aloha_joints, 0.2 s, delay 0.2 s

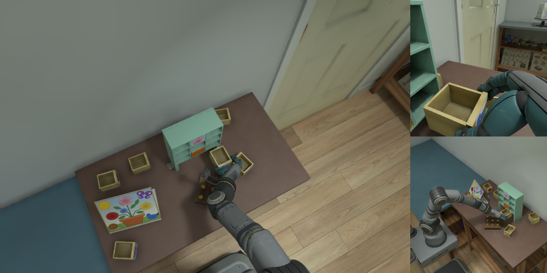R joints 56 20 46 127 70 -40 3, 510 -172 110, 68 1 -73, 2 -100 0, 48, tips 13 8 105, 20 69 106, 5 68 105. Torso joints 493. Base. Camera 247 62 1098, 35 -20 -91, -46 -89 2
[0.978, 0.347, 0.810, 2.213, 1.215, -0.694, 0.044, 0.59, 0.013, 0.008, 0.105, 0.020, 0.069, 0.106, 0.005, 0.068, 0.105, 0.493, 0.000, 0.000, 0.000]

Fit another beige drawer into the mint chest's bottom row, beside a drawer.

[0.956, 0.379, 0.803, 2.177, 1.233, -0.720, 0.023, 0.41, 0.014, 0.029, 0.102, 0.019, 0.058, 0.105, 0.005, 0.057, 0.103, 0.493, 0.000, 0.000, 0.000]
